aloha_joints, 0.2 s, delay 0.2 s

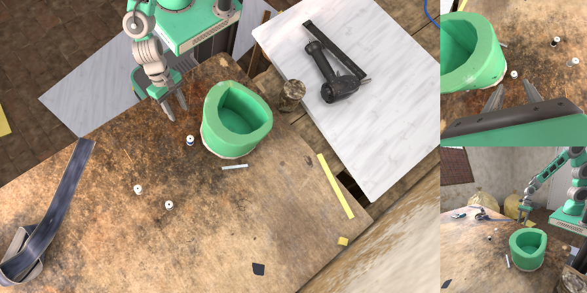R joints -40 6 17 114 -25 23 133, 324 390 170, -4 46 -89, 99 17 4, 48. Torso joints 536. Camera 605 836 1323, -26 -21 -94, -79 61 8
[-0.690, 0.112, 0.304, 1.997, -0.431, 0.407, 2.322, 0.44, 0.536]

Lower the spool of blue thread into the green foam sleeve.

[-0.773, 0.332, 0.340, 1.831, -0.373, 0.373, 2.349, 0.44, 0.536]
